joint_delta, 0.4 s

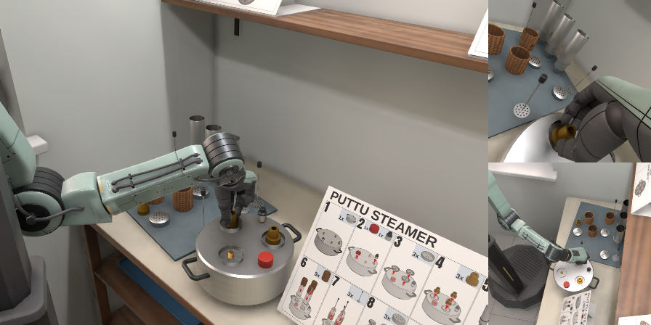R joints 96 12 93 31 -84 -55, 137 -519 136, 0 0 -100, 78 -62 0, 24, tips 20 35 148, 31 78 150, 8 78 150, -14 48 79. Torso joints 827. Base. Camera -641 -213 752, 80 -35 -49, -38 -92 3

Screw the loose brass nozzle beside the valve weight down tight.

R505625316565323151499t499501500i500500501r500500500 B500500500
